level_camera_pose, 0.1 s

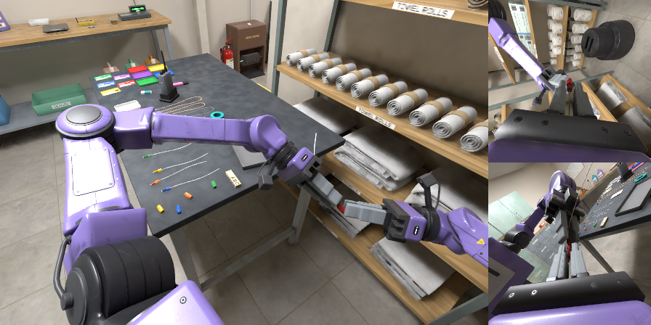R 229 419 308, -96 2 27, 24 51 83, 11. L 189 409 326, 73 47 -50, -24 86 45, 18. Camera 558, 0 68 74, 100 0 0
R557605327404502527524551583011 L547602331573547450476586545018

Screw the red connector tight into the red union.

R557605327404502527524551582005 L547602332573547450476586545018
